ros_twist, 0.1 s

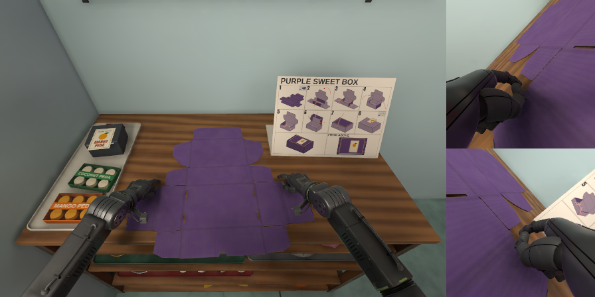R 536 -232 841, 24 7 -97, 93 27 25, 0, tips 28 66 80, 25 92 102, 4 33 54, -8 31 50, -18 32 46. L 517 241 842, 25 -6 -97, -95 20 -25, 0, tips 27 -66 79, 24 -93 102, 5 -34 54, -8 -31 50, -18 -31 46. Base. Camera 133 -1 1472, 69 -1 -72, -1 -100 0

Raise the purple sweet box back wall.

right_twist: {linear: {x: -0.002, y: 0.006, z: -0.042}, angular: {x: 0.00, y: 0.00, z: 0.00}}
right_gripper: {position: 0.000}
right_thumb: {thumb_x: 0.000, thumb_y: 0.000, thumb_z: 0.000}
right_index: {index_x: 0.000, index_y: 0.000, index_z: 0.000}
right_middle: {middle_x: 0.000, middle_y: 0.000, middle_z: 0.000}
right_ring: {ring_x: 0.000, ring_y: 0.000, ring_z: 0.000}
right_little: {little_x: 0.000, little_y: 0.000, little_z: 0.000}
left_twist: {linear: {x: 0.001, y: -0.002, z: -0.040}, angular: {x: 0.00, y: 0.00, z: 0.00}}
left_gripper: {position: 0.000}
left_thumb: {thumb_x: 0.000, thumb_y: 0.000, thumb_z: 0.000}
left_index: {index_x: 0.000, index_y: 0.000, index_z: 0.000}
left_middle: {middle_x: 0.000, middle_y: 0.000, middle_z: 0.000}
left_ring: {ring_x: 0.000, ring_y: 0.000, ring_z: 0.000}
left_little: {little_x: 0.000, little_y: 0.000, little_z: 0.000}
cmd_vel: {linear: {x: 0.000, y: 0.000}, angular: {z: 0.00}}
